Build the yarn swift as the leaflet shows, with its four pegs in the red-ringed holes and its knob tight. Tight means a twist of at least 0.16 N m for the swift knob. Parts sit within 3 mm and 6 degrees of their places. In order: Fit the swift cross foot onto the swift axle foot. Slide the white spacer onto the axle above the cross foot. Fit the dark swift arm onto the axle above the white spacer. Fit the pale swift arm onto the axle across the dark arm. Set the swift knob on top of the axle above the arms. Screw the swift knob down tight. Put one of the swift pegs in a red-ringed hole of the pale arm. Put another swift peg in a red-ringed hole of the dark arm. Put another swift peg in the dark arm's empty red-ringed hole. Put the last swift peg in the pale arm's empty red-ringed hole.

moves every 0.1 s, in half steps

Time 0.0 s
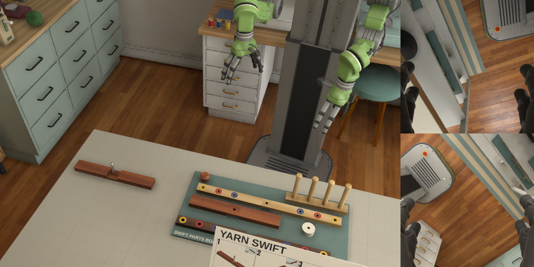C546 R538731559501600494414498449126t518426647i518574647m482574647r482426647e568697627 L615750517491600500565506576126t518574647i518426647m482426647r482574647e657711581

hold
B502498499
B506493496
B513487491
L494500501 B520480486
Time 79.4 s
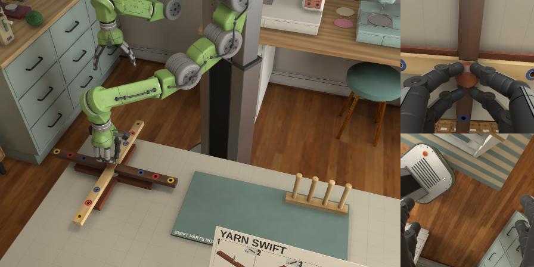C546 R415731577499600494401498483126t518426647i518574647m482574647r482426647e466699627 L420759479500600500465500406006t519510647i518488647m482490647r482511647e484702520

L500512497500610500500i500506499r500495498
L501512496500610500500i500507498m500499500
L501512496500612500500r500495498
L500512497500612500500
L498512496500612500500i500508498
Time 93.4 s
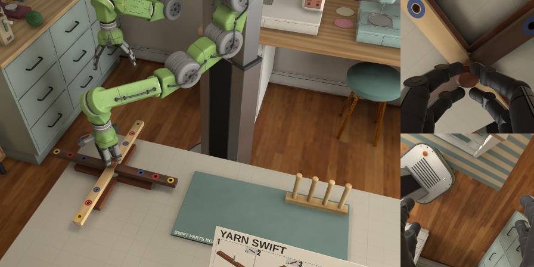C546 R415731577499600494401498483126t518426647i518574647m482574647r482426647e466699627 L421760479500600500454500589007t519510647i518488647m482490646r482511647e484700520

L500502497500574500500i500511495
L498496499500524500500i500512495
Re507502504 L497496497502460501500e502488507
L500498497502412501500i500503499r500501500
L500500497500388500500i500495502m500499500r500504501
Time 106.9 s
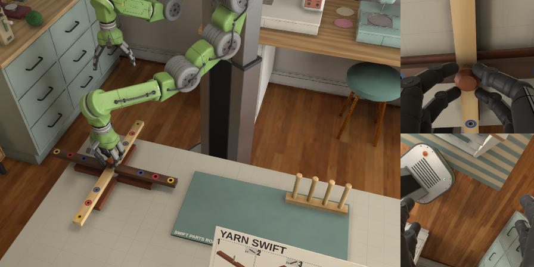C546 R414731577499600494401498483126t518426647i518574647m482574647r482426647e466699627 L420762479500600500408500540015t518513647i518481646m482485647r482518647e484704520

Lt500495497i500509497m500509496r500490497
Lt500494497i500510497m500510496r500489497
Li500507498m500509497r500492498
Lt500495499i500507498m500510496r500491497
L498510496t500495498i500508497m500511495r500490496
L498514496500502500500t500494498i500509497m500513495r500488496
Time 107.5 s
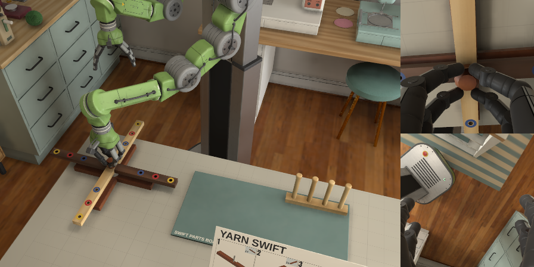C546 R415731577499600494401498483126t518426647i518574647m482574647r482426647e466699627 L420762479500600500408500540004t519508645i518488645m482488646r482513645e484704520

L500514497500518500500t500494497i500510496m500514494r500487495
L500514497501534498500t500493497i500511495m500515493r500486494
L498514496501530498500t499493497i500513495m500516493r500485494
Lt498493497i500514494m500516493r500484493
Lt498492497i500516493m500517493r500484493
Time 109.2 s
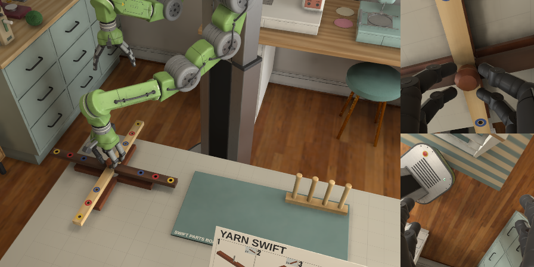C546 R415731577499600494401498483126t518426647i518574647m482574647r482426647e466699627 L420762479501600500416501555025t518520646i518480646m482480647r482520646e484704520

Lt500496500m500505500r500495500
Lt500496500i500505500m500505500r500495500
Lt500496500i500505500m500505500r500495500
Lt500496500i500505500m500505500r500500499
Lt500496500i500505500m500500499r500501500
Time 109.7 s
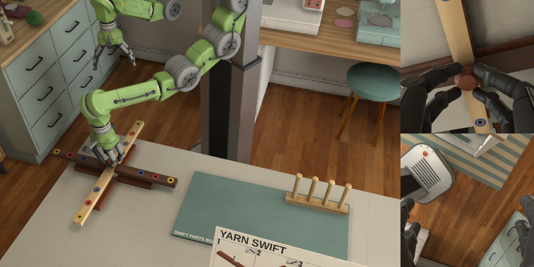C546 R414731577499600494401498483126t518426647i518574647m482574647r482426647e466699627 L420762479501600500416501555012t518514646i518486647m482485647r482515647e484704520

Lt500499500i500501499m500502499r500498499
Lt500495498i500508496m500510496r500490497
hold
L500506497i500507497r500491497
L500510497t500497499i500507498m500509497r500491497
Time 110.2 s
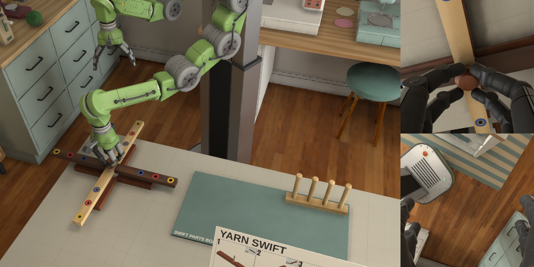C546 R414731577499600494401498483126t518426647i518574647m482574647r482426647e466699627 L420762479501600500416501555004t519510645i518490645m482488646r482513646e484704520

L500514497500506500500t500496499i500509497m500510497r500489497
L500514497502538501500t500496498i500510496m500511496r500488496
L498514496503568500500t500495498i500511495m500512495r500487495
L498514496501556498500t499495498i500513495m500512495r500486495
L497512497500526500500t498495498i500514494m500513495r500485494
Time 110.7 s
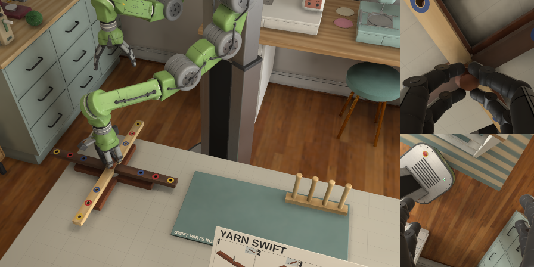C546 R415731577499600494401498483126t518426647i518574647m482574647r482426647e466699627 L421762479500600500439500579002t520508644i518489646m482491645r482512646e484703520

L497512497t498494497i500516493m500513494r500484493
Li500517492m500515493r500483492
Lt499493497
L497510497t499498499i500511495m500509496r500489495
L497508497t499506501i500500499m500498499r500500499
L495504496t499512502i500492501m500490501r500507501
Lt499513502i500490501m500488501r500509501
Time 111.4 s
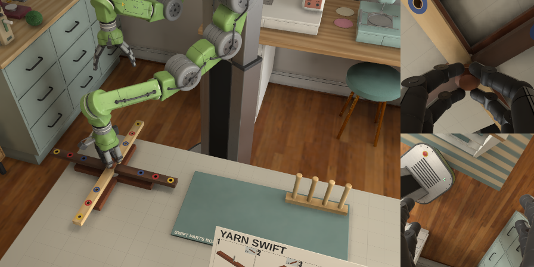C546 R415731577499600494401498483126t518426647i518574647m482574647r482426647e466699627 L421762479500600500440500580008t520512645i518488645m482489645r482513645e484703520

L498504496t498511502i500490501m500488502r500510501
Lt499504501i500495501m500491502r500507501
Lt499500501m500498501r500502501
Li500501500m500501500r500499500
Lt500499500
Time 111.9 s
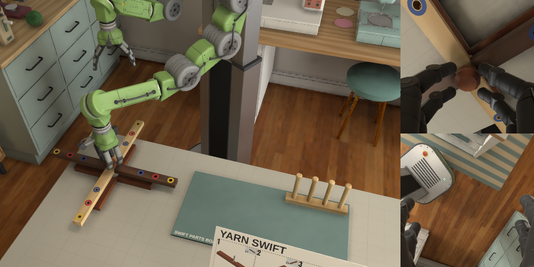C546 R414731577499600494401498483126t518426647i518574647m482574647r482426647e466699627 L420762479500600500440500580026t518521647i518479647m482478647r482522647e484703520

Lm500502500
L498490496t500502500i500498500m500499500r500501500
L500466497t500502500r500502500
L505448491497498503500
L517446480492496506500
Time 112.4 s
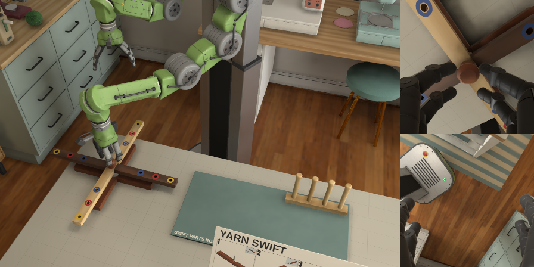C546 R414731577499600494401498483126t518426647i518574647m482574647r482426647e466699627 L421755478499600499440500580028t518522647i518478647m482478647r482522647e485701520

L536454463484490516500
L559462442475484524500
L577468426471478528500
L588472417467476530500
L592474412467474530500
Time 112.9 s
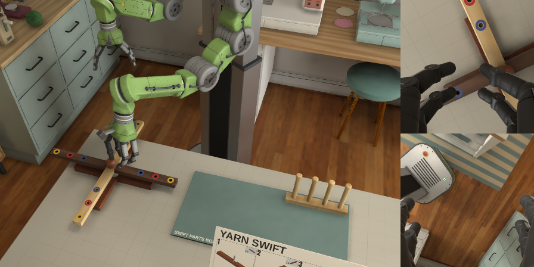C546 R415731577499600494401498483126t518426647i518574647m482574647r482426647e466699627 L434745466483596480430502571029t518522647i518478647m482478647r482523647e502709526

L594476412470472527500
L597476415472470524500
L599476416476470519500
L603476417480470517500
L608476421484470513500
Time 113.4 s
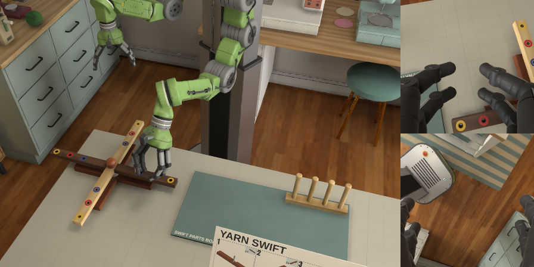C546 R414731577499600494401498483126t518426647i518574647m482574647r482426647e466699627 L461737442472582450413500549029t518522647i518478647m482478647r482523647e516716532

L611476426488468511500
L615478434491468508500e522496505
Re506502505 L618482443496468505500e520492504
L625484451500468503500
L627488463502468504500
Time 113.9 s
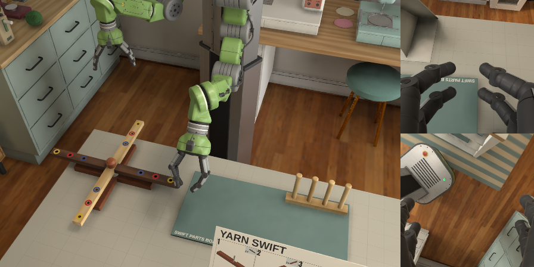C546 R414731577499600494401498483126t518426647i518574647m482574647r482426647e466699627 L489731428480576439403496526029t518522647i518478647m482478647r482523647e522715531

L631494477503466503500
L633502491503466503500
L632506504503466503500
L631510521503466503500
L627516536502466501500
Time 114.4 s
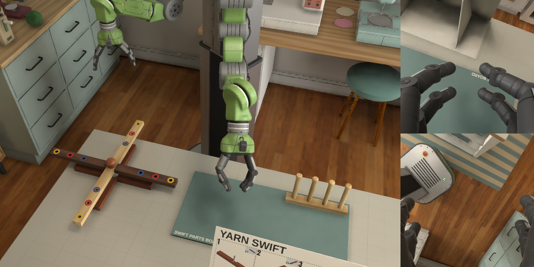C546 R415731577499600494401498483126t518426647i518574647m482574647r482426647e466699627 L526729427497577437401491494029t518522647i518478647m482478647r482523647e527716533

L621520549498466499500
L615524559495464496500
L608526570491462492500
L599530578489462488500
L588532582487464484500
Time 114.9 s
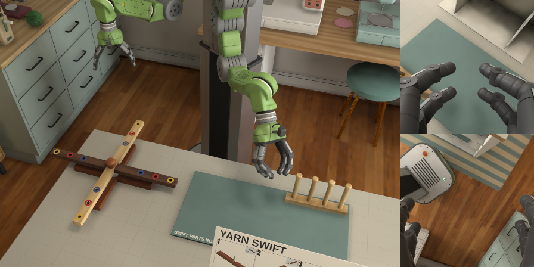C546 R415731577499600494401498483126t518426647i518574647m482574647r482426647e465699627 L556734443520573435407493464029t518522647i518478647m482478647r482523647e526719551

L578536578487466481500
L562538560487470481500
L545538530489480485500
L528532507495488491500
hold
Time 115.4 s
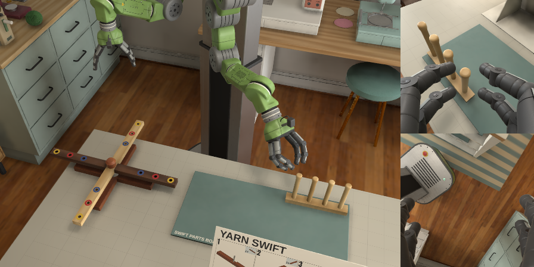C546 R414731577499600494401498483126t518426647i518574647m482574647r482426647e465699627 L572742456542563434416499445029t518522647i518478647m482478647r482523647e521720566

L501508496
hold
hold
L507518485
L516532472
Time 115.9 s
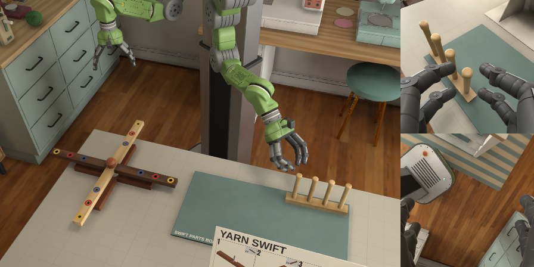C546 R414731577499600494401498483126t518426647i518574647m482574647r482426647e465699627 L572744456543563435417500445029t518522647i518478647m482478647r482523647e521721566

L518538466
L516534469
L513528475
L510522482498500499500
hold
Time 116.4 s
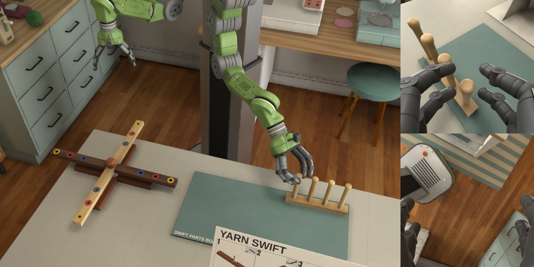C546 R415731577499600494401498483126t518426647i518574647m482574647r482426647e465699627 L576751449543562435417500445029t518522647i518478647m482478647r482523647e523723560

L501508496
hold
hold
Lm500508501r500493501
hold
Lm500509500r500492501
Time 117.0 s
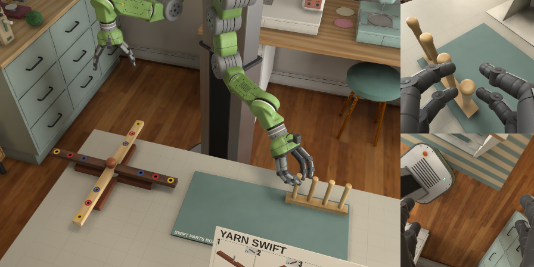C546 R415731577499600494401498483126t518426647i518574647m482574647r482426647e465699627 L577751449543562435417500445029t518522647i518478647m482482648r482519647e523723560

Lm500508499r500491499
hold
Lm500506499r500492499
Lm500510497r500489497
Lm500513495r500487496
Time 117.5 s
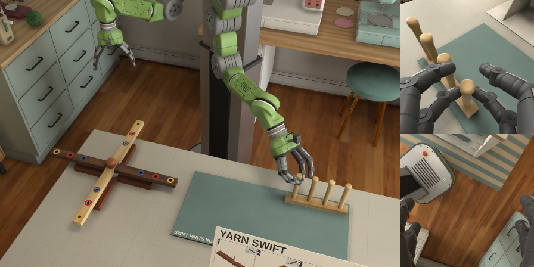C546 R414731577499600494401498483126t518426647i518574647m482574647r482426647e465699627 L577751449543562435417500445029t518522647i518478647m482486648r482513648e523723560

Lm500515494r500485494
hold
hold
L498478496
L496456492500502500500
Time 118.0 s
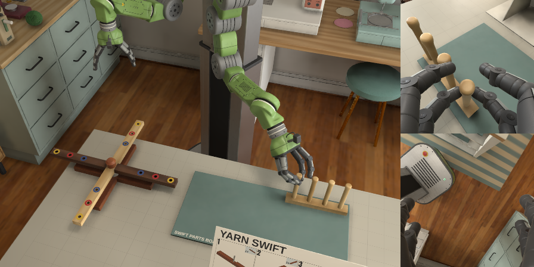C546 R415731577499600494401498483126t518426647i518574647m482574647r482426647e465699627 L577750449543562435417500445029t518522647i518478647m482487648r482513648e523723559

L486446476500506500500
L473454454502510501500
L451462428502516501500
L432468409500522500500
L416472404500526500500
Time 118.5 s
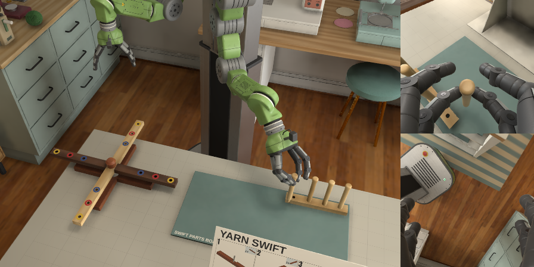C546 R415731577499600494401498483126t518426647i518574647m482574647r482426647e465699627 L567738436536562430411500454029t518522647i518478647m482487648r482513648e527722549

L406476406500528500500
L395478417500528500500
L387480426500528500500
L378482443500528500500
L374486457500528500500
